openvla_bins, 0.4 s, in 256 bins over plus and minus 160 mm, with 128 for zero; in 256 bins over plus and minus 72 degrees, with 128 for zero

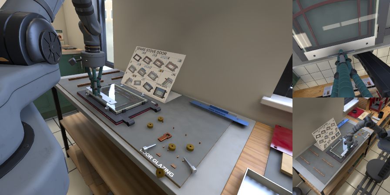R -252 -25 718, -7 90 42, 97 17 -20, 8. Base. Camera 385, 7 -90 -43

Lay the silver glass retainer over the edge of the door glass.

127 129 126 128 128 128 0 128 128 128
